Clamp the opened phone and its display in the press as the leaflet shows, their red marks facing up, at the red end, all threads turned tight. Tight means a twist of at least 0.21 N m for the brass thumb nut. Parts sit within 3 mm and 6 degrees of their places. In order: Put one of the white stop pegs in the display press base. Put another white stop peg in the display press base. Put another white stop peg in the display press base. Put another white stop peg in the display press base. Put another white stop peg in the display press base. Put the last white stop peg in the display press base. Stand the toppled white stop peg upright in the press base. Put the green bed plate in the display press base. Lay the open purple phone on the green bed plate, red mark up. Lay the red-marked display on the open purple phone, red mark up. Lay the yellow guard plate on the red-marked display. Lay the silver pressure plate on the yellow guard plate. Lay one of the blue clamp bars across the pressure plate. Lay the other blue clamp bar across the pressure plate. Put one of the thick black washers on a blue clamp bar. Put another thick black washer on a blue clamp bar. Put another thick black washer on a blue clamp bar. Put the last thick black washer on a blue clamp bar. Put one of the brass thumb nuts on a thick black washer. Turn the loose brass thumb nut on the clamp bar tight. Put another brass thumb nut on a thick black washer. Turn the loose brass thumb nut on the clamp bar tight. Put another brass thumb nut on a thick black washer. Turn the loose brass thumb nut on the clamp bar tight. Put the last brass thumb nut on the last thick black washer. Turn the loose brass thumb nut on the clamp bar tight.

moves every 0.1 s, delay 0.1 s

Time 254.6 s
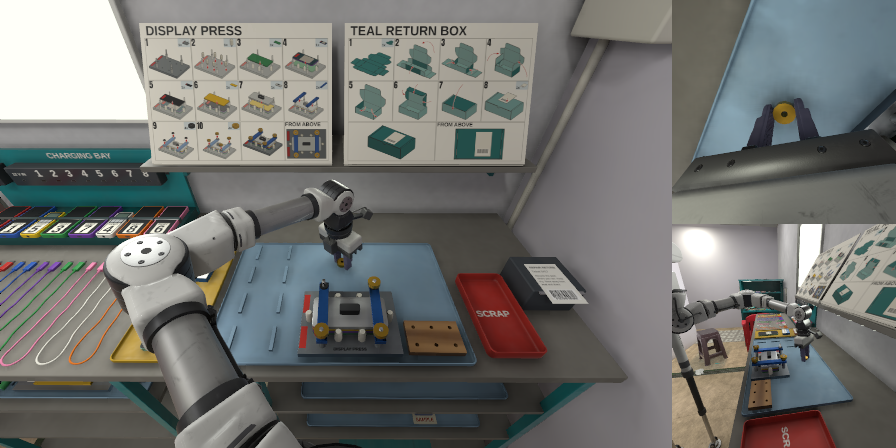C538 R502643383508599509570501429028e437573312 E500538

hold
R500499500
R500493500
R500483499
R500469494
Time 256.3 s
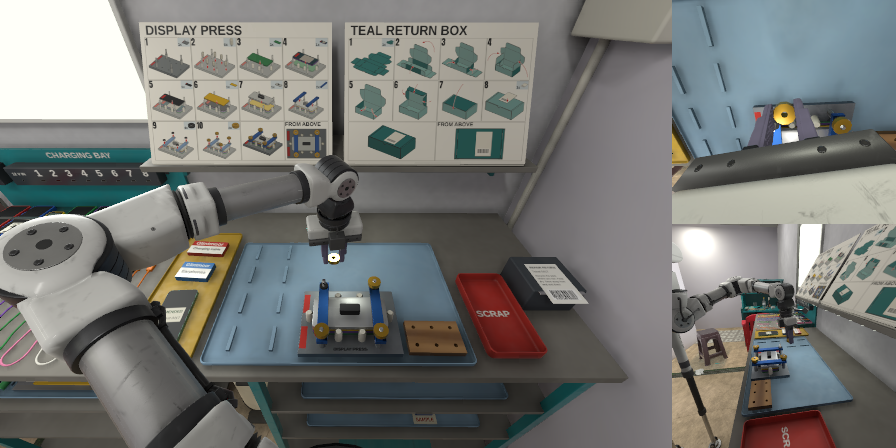C538 R495619363496599512597500525027e430555297 E500538

R490500479500455500500e495497491
R492500483500461500500e495504495
R495500487500468500500e496507498
R497503492499481500500e497505499
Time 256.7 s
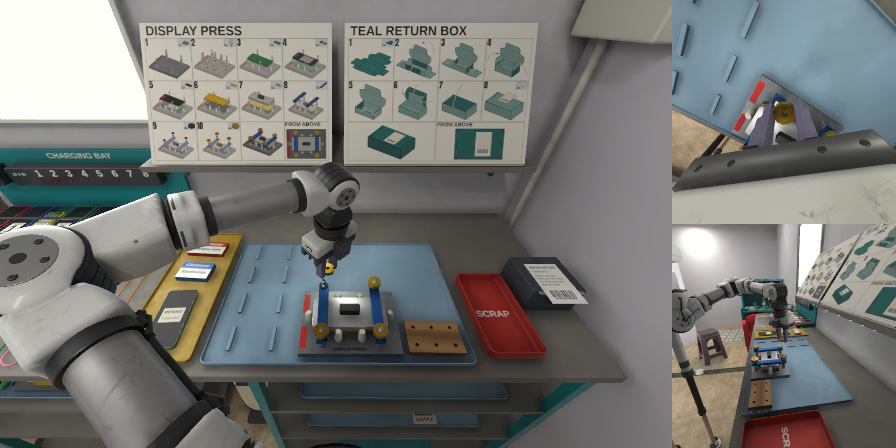C538 R492619355491599509566499576027e427556294 E500538

R497505495499492500500
hold
hold
R500500500
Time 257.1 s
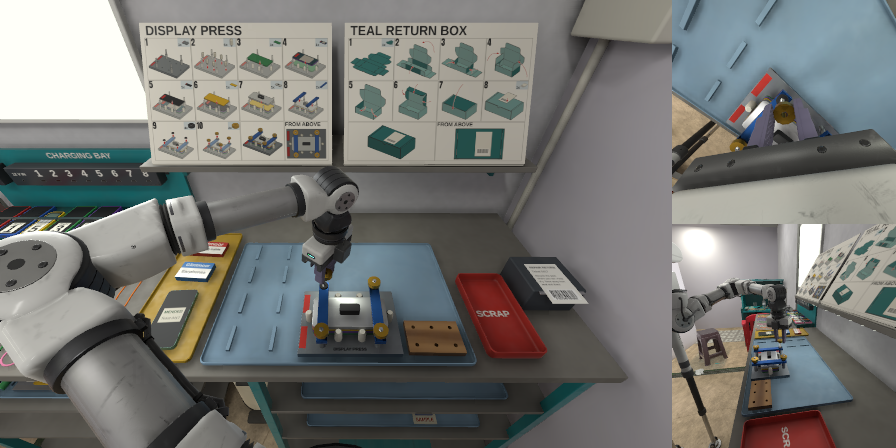C538 R491621353490599507556500583027e426557293 E500538

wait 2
R498502500
R496503500501500500500
R496504500
R498504500
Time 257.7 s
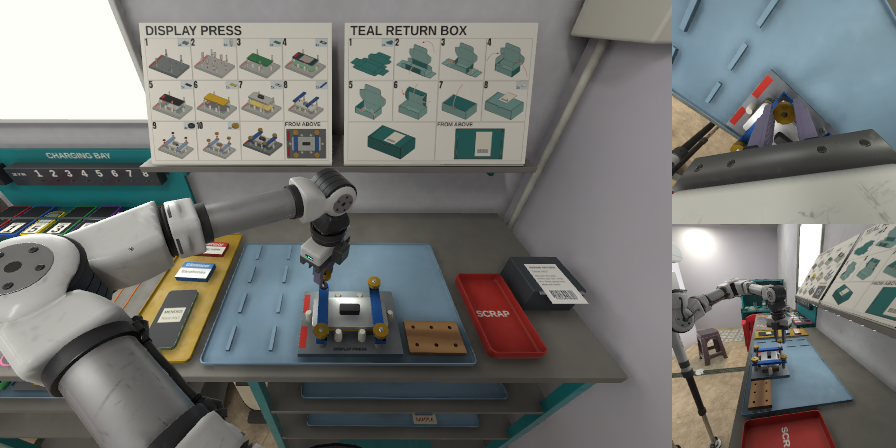C538 R490622353490599508556499583027e426557293 E500538

R500504500
R500504500
R500503500
R500503500
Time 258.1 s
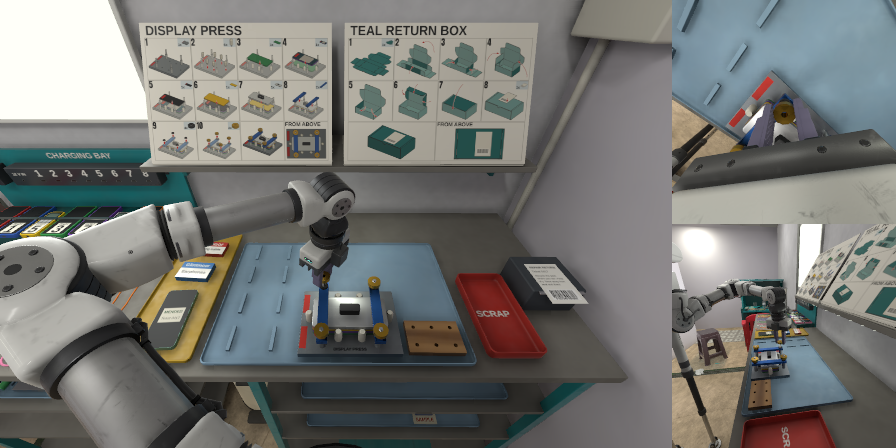C538 R490623353490599508556499583027e426558292 E500538

R500503500
R500504500
R500504500
R500504500
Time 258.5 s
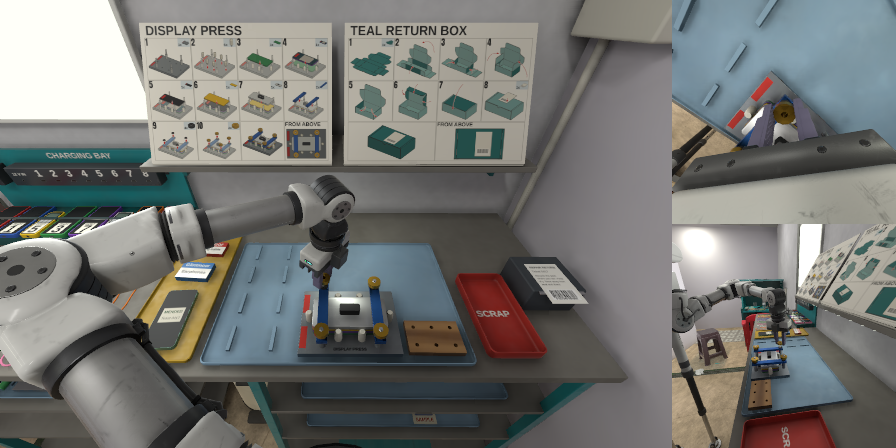C538 R490625353490599508556499583027e425559293 E500538

R500504500
R500505500
R500505500
hold
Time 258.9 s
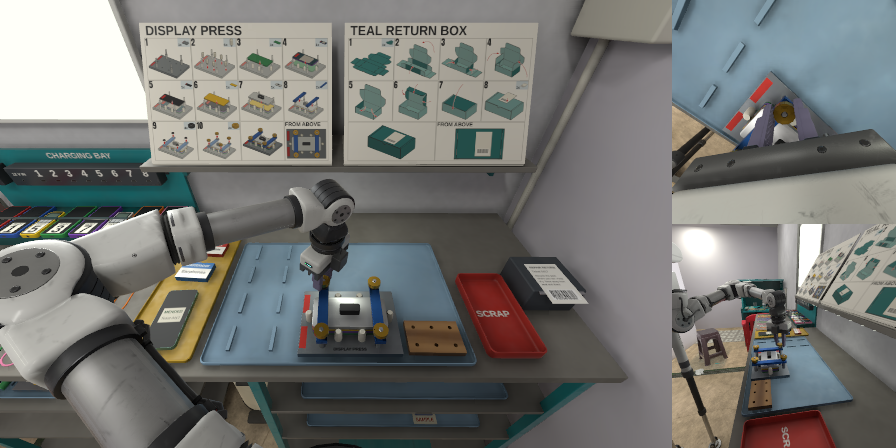C538 R490627353490599508556499583027e425560293 E500538

hold
R500502500500500500511
R500501500500496500500
R500500499499479498500
R501500498498460496500
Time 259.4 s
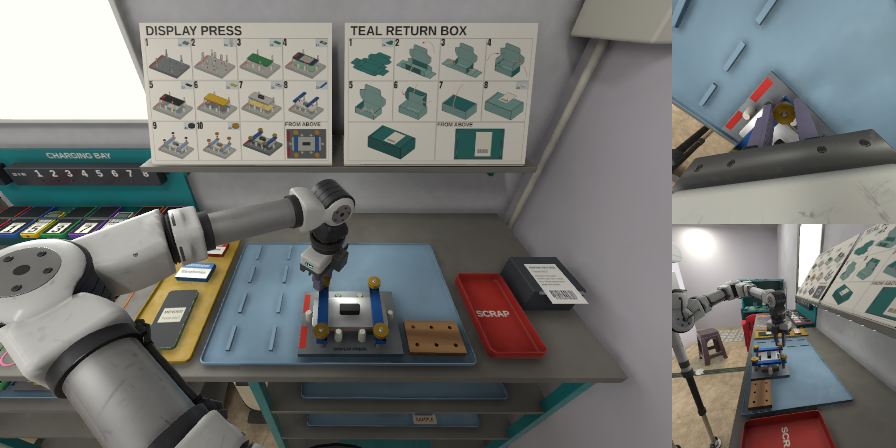C538 R490627353489599507552499585035e425560293 E500538

R501499498498450495500
R501499499499451494480e499499498
R502498500500466494500
R502498500501484495500
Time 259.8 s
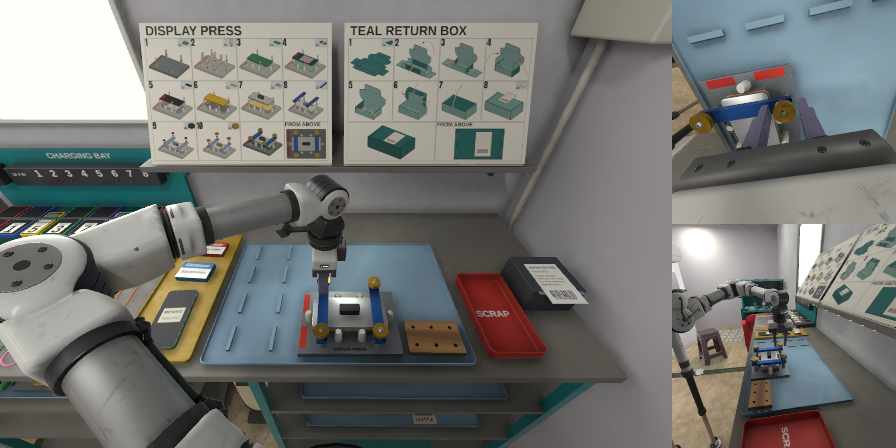C538 R490627353495600500488499599038e426558293 E500538

R501499500501495497500
hold
hold
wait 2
R500499500500523499500
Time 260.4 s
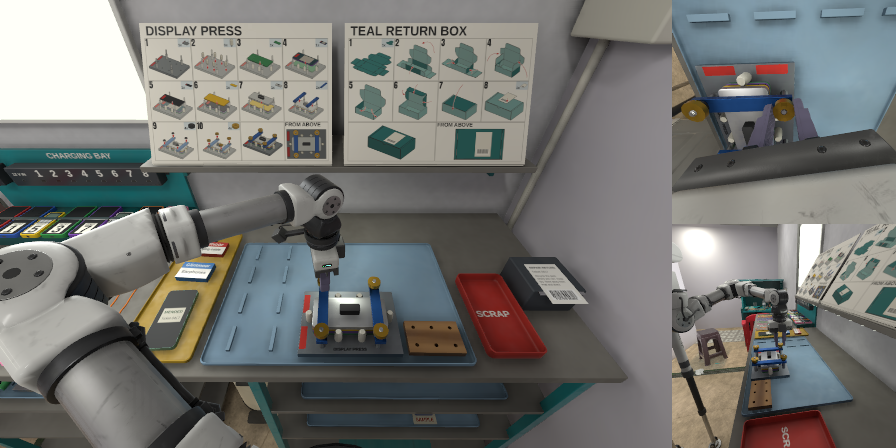C538 R490626353499600501480499598027e425559292 E500538

R500498500500545499500
R500498500500556499500
R500498500500556499500
R500498500500557499500
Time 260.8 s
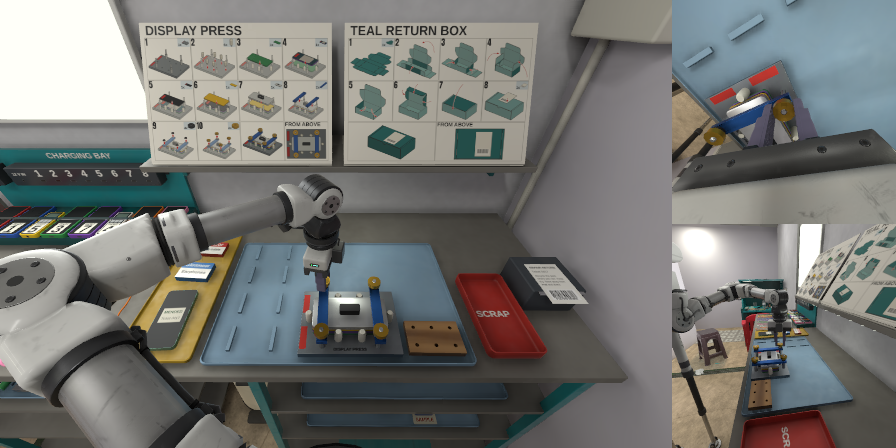C538 R490626352500600501530499595027e424563292 E500538

R500498500500557500500
R500498500500556500500e498513502
R500498500500556499500
R500498500501557499500
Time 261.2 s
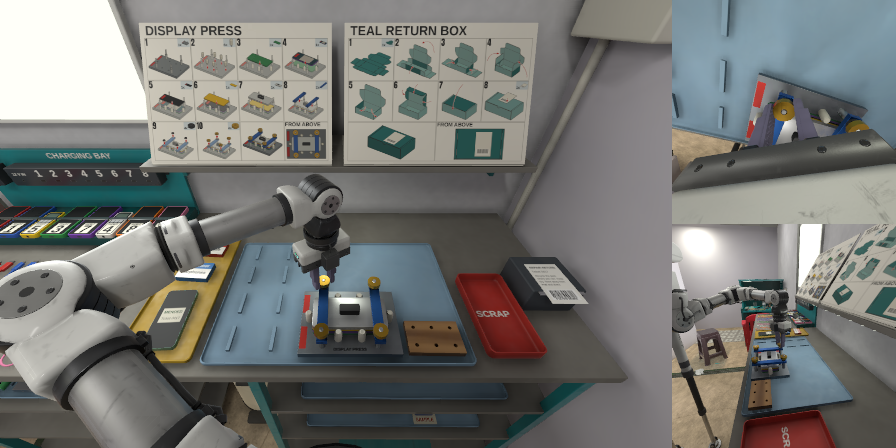C538 R490626353500600500590500544027e423568293 E500538

R500498500501557499500
R500498500501556500500
R500498500500556500500
R500498500500557500500
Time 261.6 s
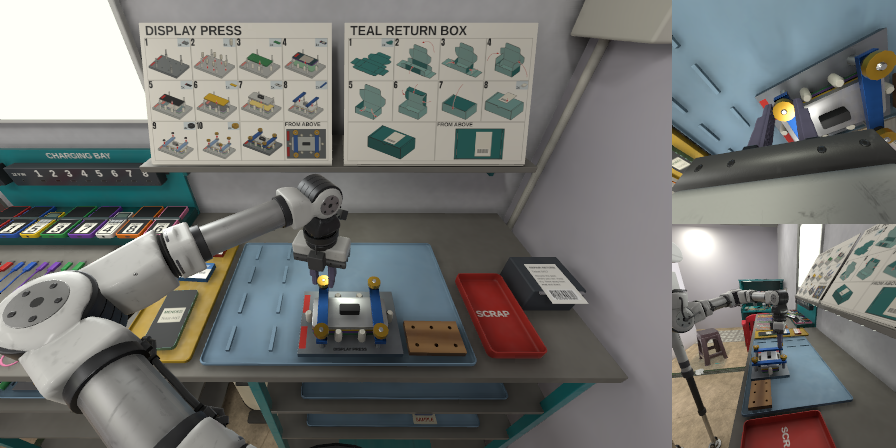C538 R490626353500600500594500465027e422572293 E500538

R500498500501557500500
R499498500501557499500
R499498500500556499500
R499498500501556500500
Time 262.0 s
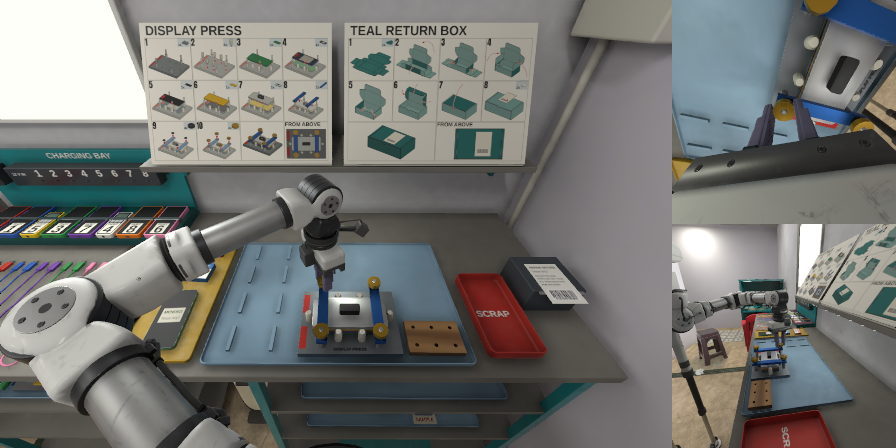C538 R491627352500600500539500408027e422576294 E500538

R499498500501557500500
R499498500501557500500
R499498501501556500500
R499498501501556500500e501508502
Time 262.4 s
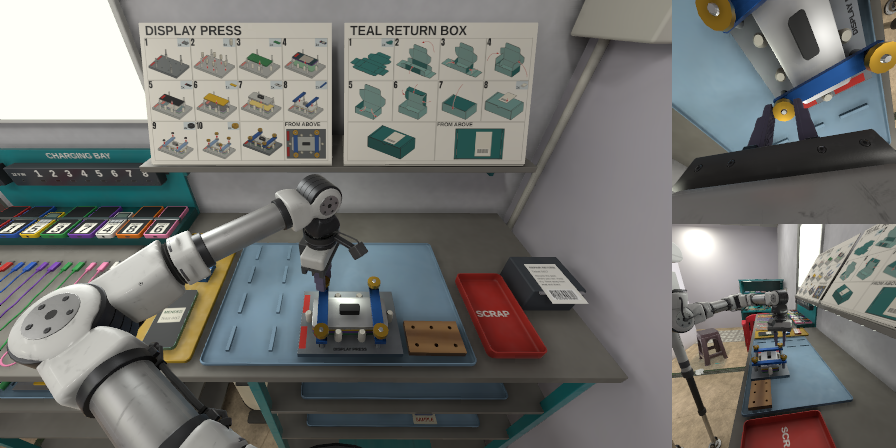C538 R491627352501600500460500408027e422579294 E500538

R499498501501557500500
R499498501501557500500
R500498501501556500500e499495499
R500498501501556500500e499488498
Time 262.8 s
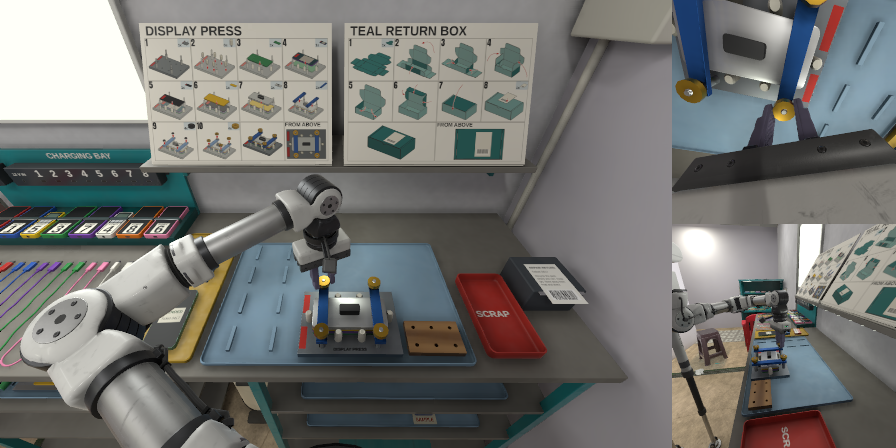C538 R491627352500600500406500466027e422582295 E500538

R500498501501553500511
R499498501501536500500
R500498501501517499500
R500498501501503499500
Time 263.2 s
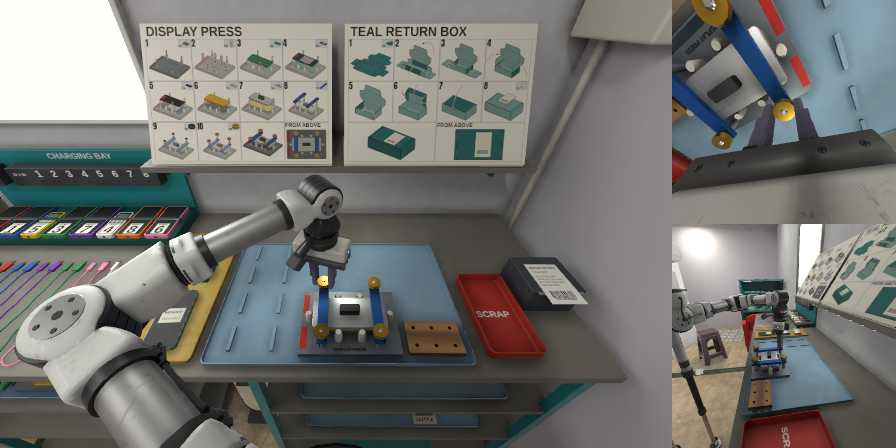C538 R491627352500600500406500534027e423580295 E500538

R500498501501494500500
R500500500500474500500
R500501499499454500500
R500500499499444500500
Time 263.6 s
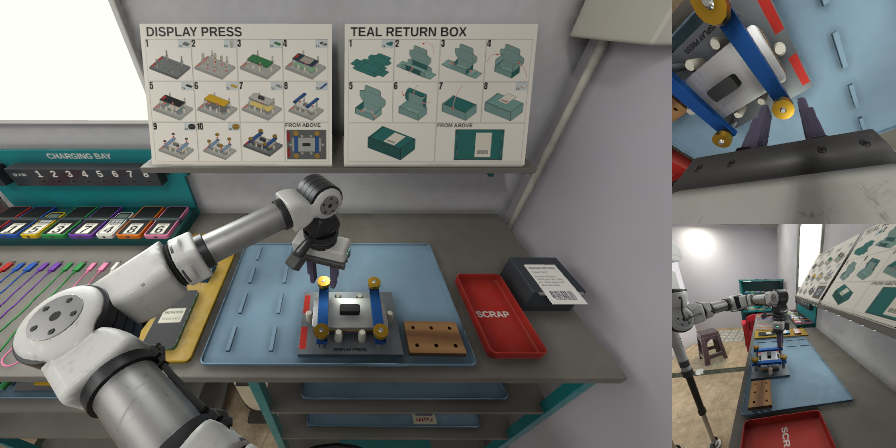C538 R491626353500600501403500523038e422579294 E500538

R500500500500442500500
R500500500500442500500
R500500500499442500500
R500500500499442500500
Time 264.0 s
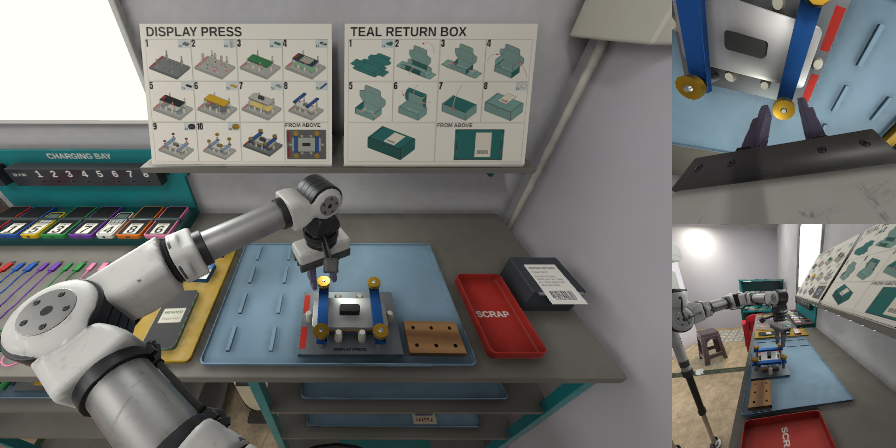C538 R490627353500600501416500445038e422576294 E500538

R500500500500441500500
R500500500500441500500
R500500500500442500500
R500500500499442500500e500493498
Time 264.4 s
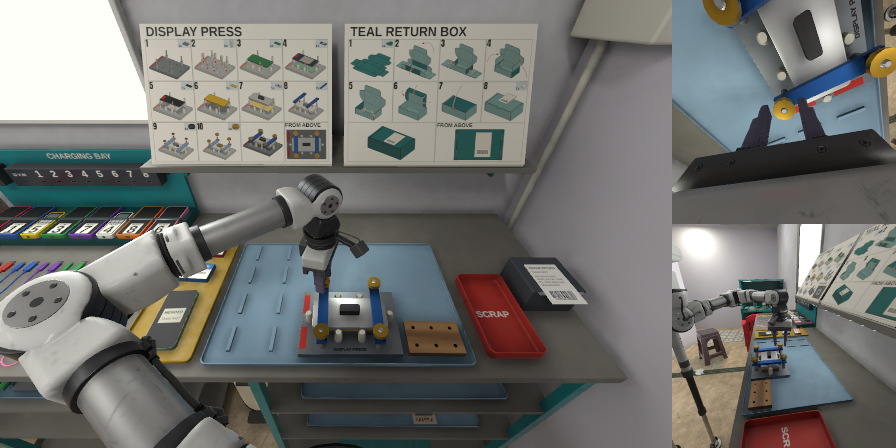C538 R490627353500600501485501401038e423571293 E500538

R500500500500442500500
R500500500500442500500
R500500500500442500500
R500500500499441500500
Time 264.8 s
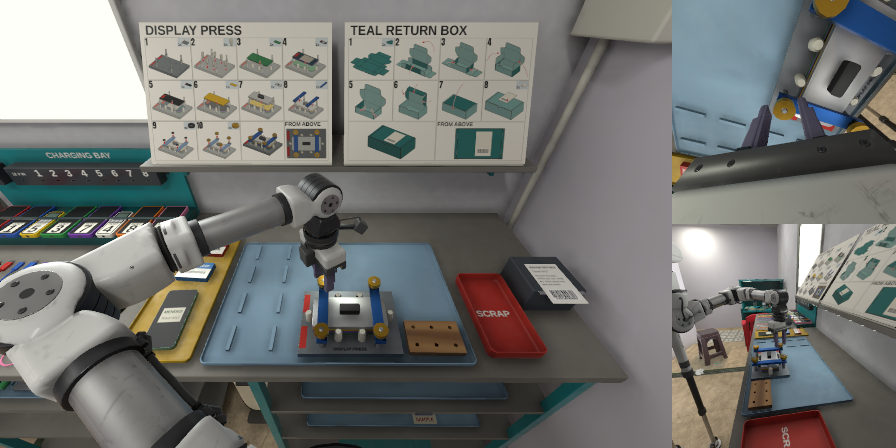C538 R490626353500600501563501422038e423567292 E500538

R500500500499441500500
R500500500500442500500e502489498
R500500499500442500500
R500500500500442500500
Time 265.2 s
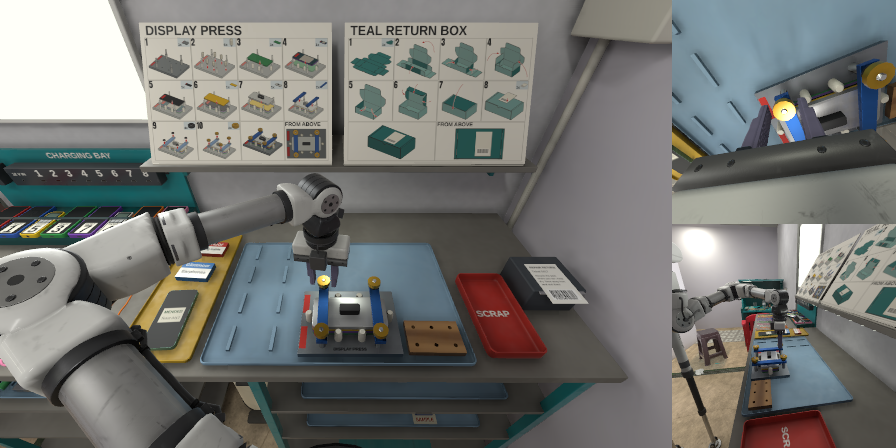C538 R490626353500600500600500495038e424561292 E500538

R500500500499442500500
R500500500499442500500e504486498
R500500500500442500500e500500500
R500500500500442501500e498503500
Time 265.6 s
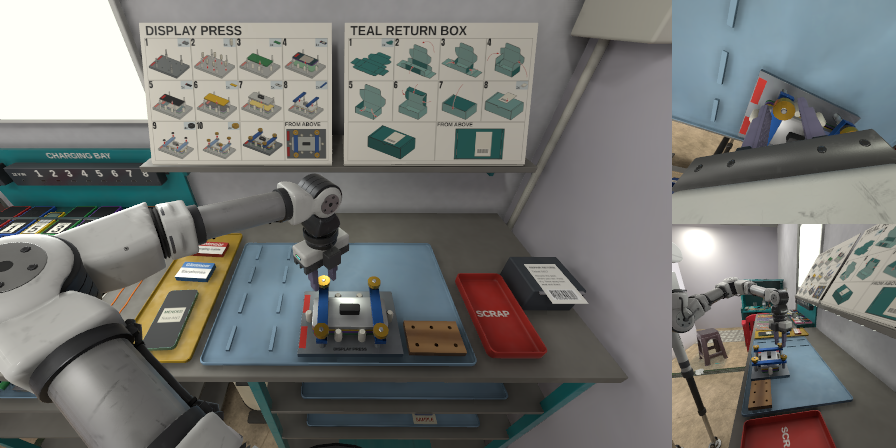C538 R490626353501600500571499570038e426555291 E500538

R500500500499441500500
R500500500499441500500
R500500500499445500480
R500500500500463500500
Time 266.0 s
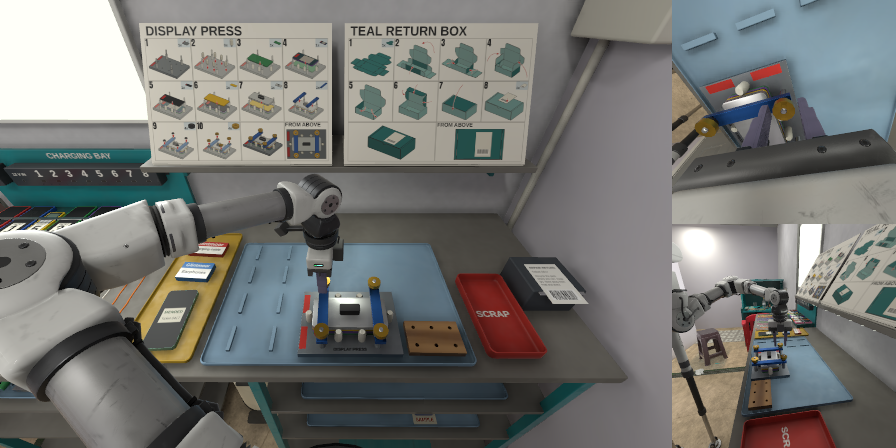C538 R490626353501600500495500600038e426554290 E500538

R500500500500483500500
hold
R500499500500499500500
Re500503501
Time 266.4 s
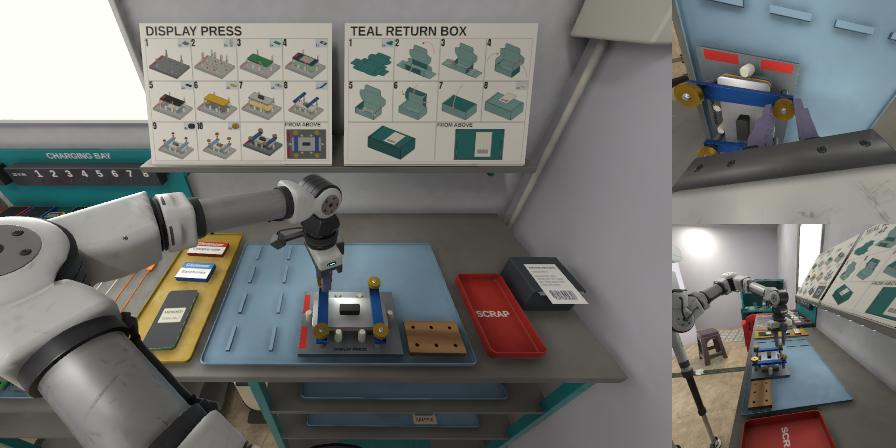C538 R490626353501600500462500592028e427550290 E500538

hold
hold
hold
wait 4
R500498500500523501500
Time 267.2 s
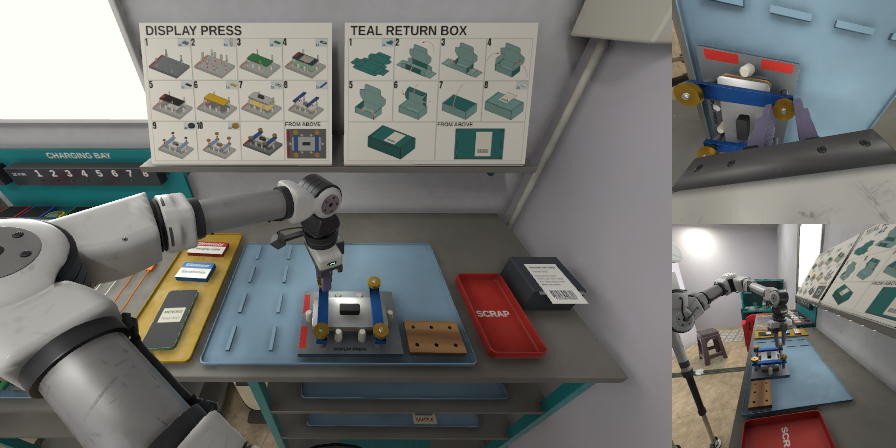C538 R490626353501600500461500592027e427551290 E500538

R500498500501547501500
R500498500501558501500
R500498500501558500500
R500498500500558500500
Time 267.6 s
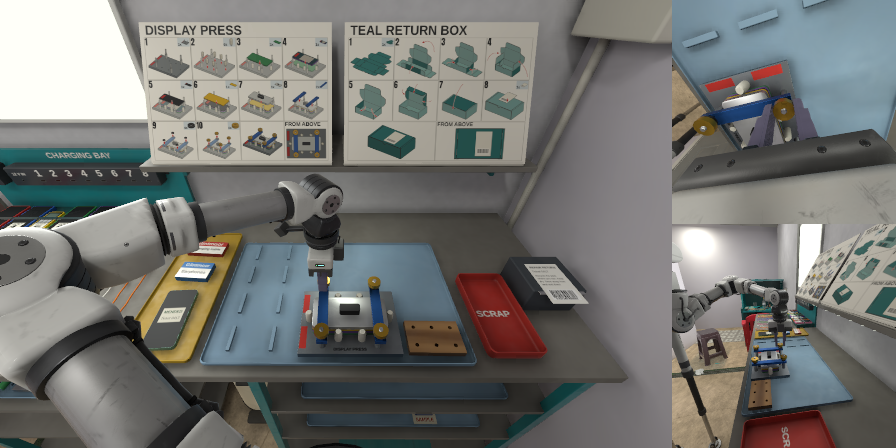C538 R490626352499600500513500599027e426555291 E500538

R500498500500558500500
R500498500500558500500
R500498500500558500500
R500498500500558500500
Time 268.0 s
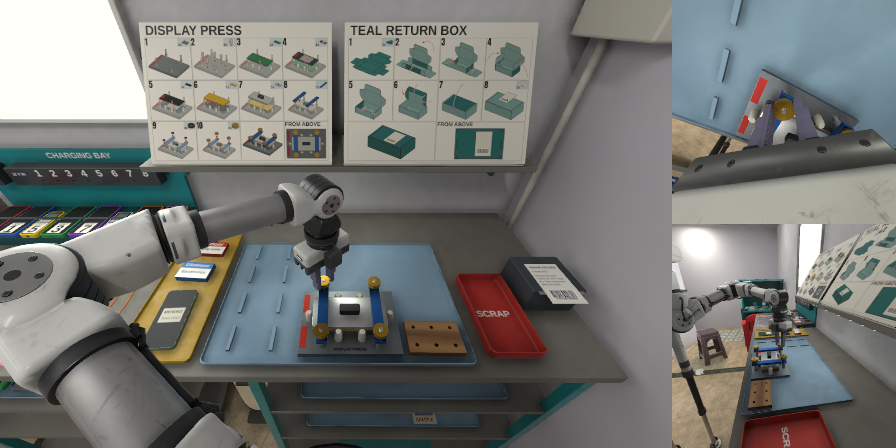C538 R490626353499600501582500557027e424561292 E500538

R500498500500558500500
R500498500500559500500
R500498500500559500500
R500498500500558500500
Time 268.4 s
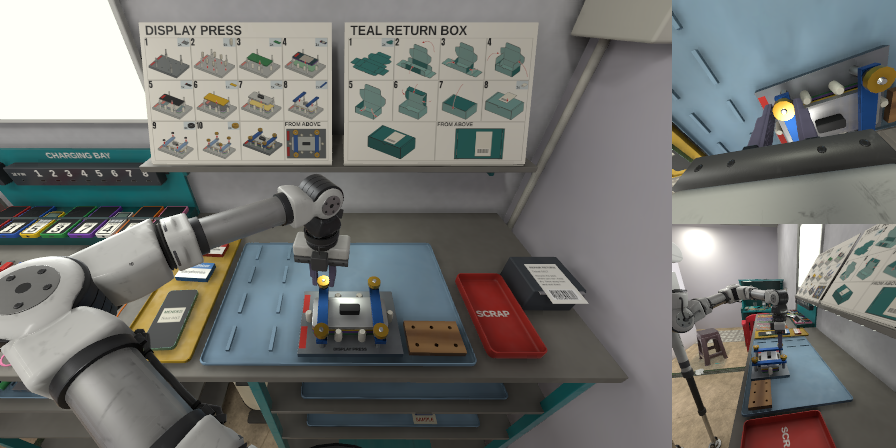C538 R490626353499600501598501478027e423566292 E500538

R500498500500558500500
R500498500500558500500
R500498500500558500500
R500498500500558500500
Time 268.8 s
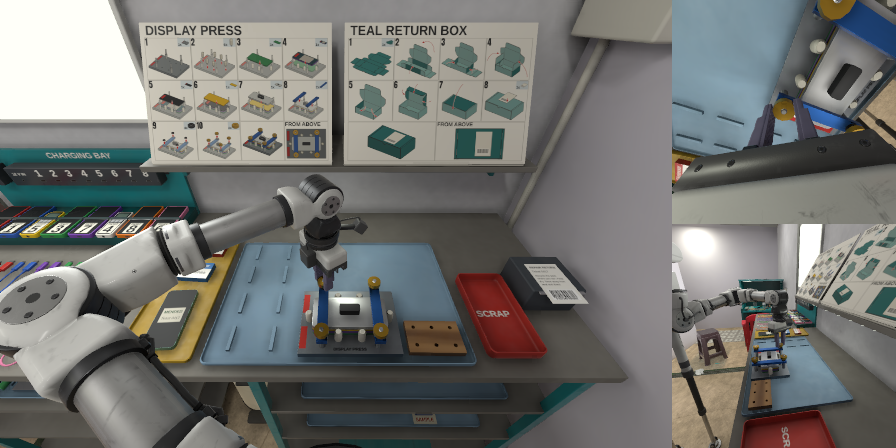C538 R490626353499600501549501413027e423570293 E500538

R499498500500559500500
R499498500500559500500
R499498500500558500500
R500498500500558501500
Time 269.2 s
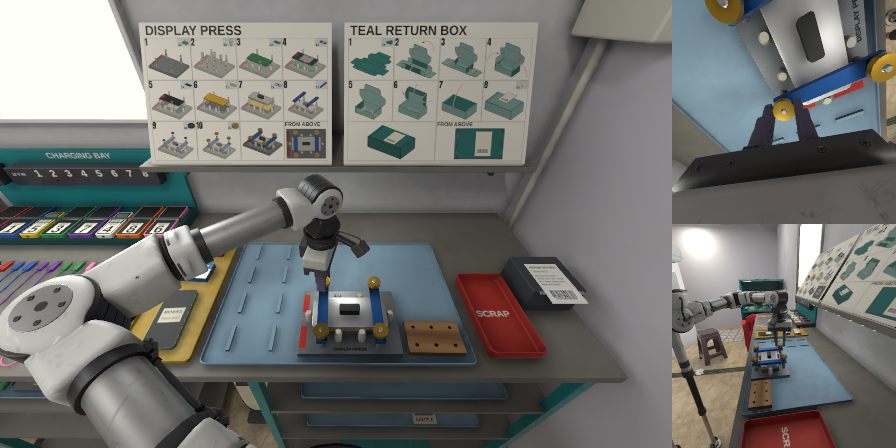C538 R490627352500600501468501405027e422574293 E500538

R500498501500558501500
R500498501500558500500
R499498501500558500500
R499498501500558500500
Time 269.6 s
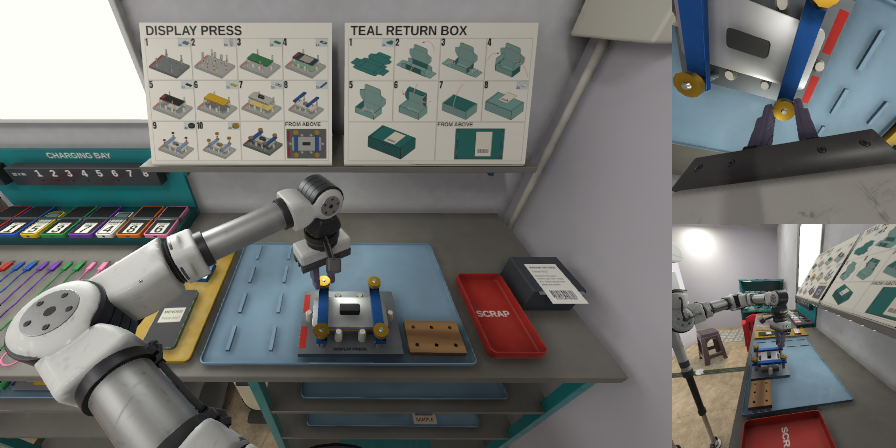C538 R491627353500600501409500459027e422577294 E500538

R499498501500555500511
R500498501500537500500
R500498501500517500500
R500498500500503500500
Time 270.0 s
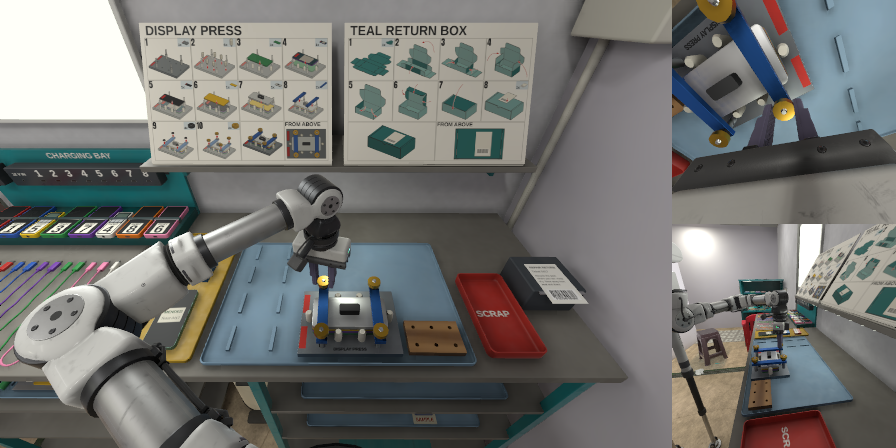C538 R490626353500600500405500530031e422580295 E500538

R500500499500494500500
R500501499500474500500e500502500
R500501500500454500500
R500500500500444500500
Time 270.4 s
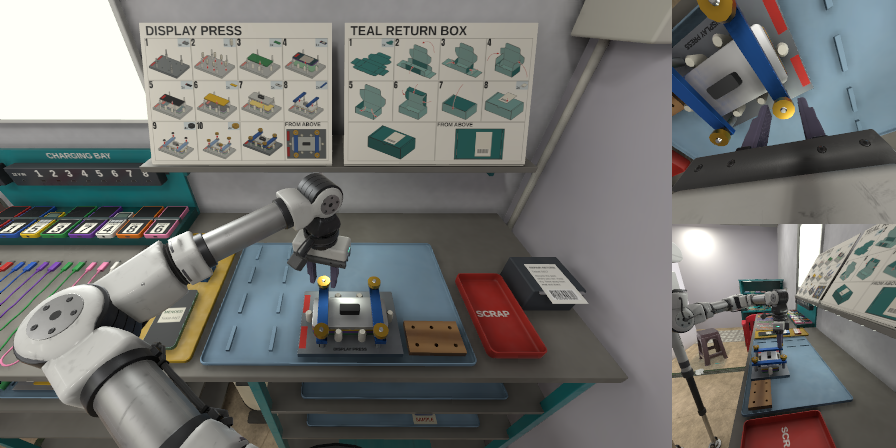C538 R490626353500600501402499519038e423580295 E500538

R500500500500442500500
R500500500500442500500
R500500500500442500500
R500500500500442500500
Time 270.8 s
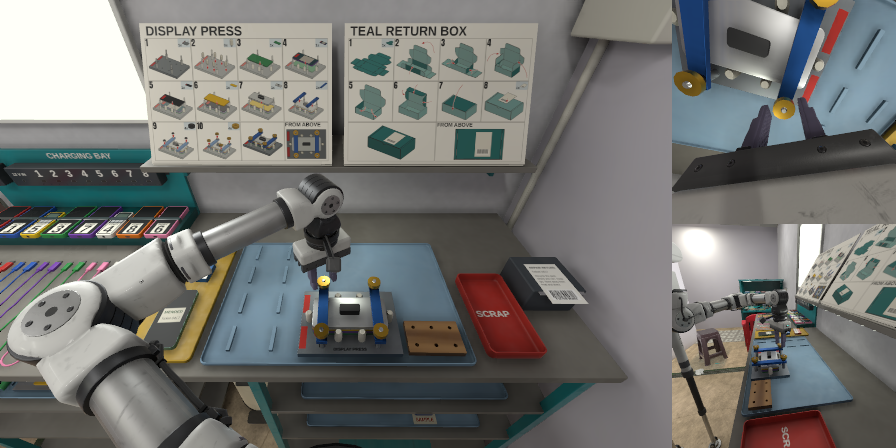C538 R491626353499600501419500441038e423577294 E500538

R500500500500441500500e499494498
R500500500500441500500
R500500500500442500500
R500500500500442500500
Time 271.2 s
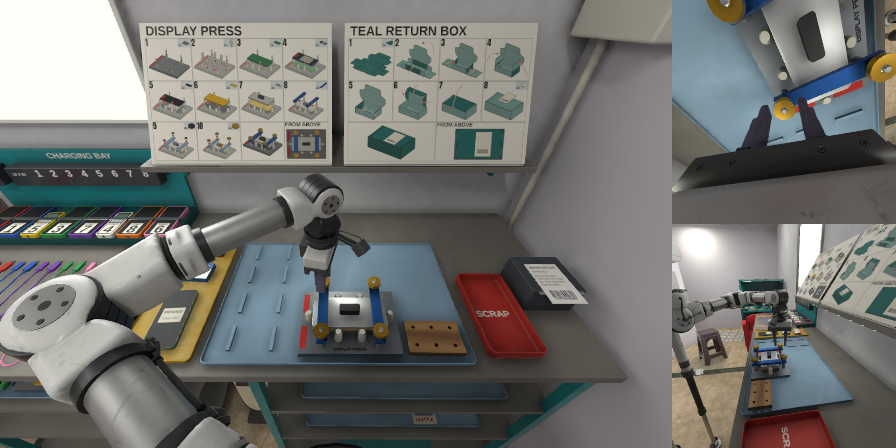C538 R490626353499600500490500401038e423574294 E500538

R500500500501442500500e500493498
R500500500501442500500
R500500500500442500500
R500499500500442499500
